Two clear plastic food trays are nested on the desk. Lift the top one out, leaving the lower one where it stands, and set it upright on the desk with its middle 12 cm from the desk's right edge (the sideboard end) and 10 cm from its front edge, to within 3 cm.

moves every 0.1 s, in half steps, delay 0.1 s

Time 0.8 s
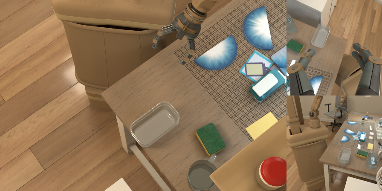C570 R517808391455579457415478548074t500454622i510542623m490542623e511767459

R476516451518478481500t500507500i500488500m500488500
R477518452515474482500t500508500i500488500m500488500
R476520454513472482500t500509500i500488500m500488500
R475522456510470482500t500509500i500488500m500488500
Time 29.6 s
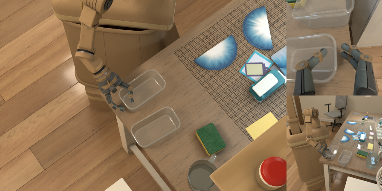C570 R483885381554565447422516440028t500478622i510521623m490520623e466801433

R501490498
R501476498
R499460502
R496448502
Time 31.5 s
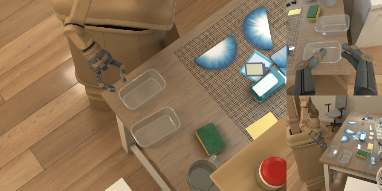C570 R477856388554565447422516440030t500478622i510522623m490521623e470780446

hold
hold
hold
hold
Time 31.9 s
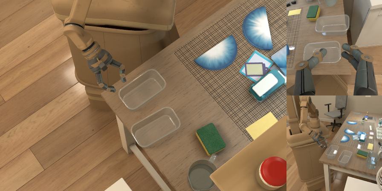C570 R477856388554565447422516440030t500478622i510522623m490521623e470780446

hold
hold
hold
hold
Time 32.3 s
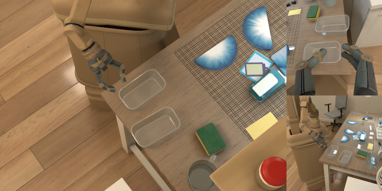C570 R477856388554565447422516440030t500478622i510522623m490521623e470780446

done
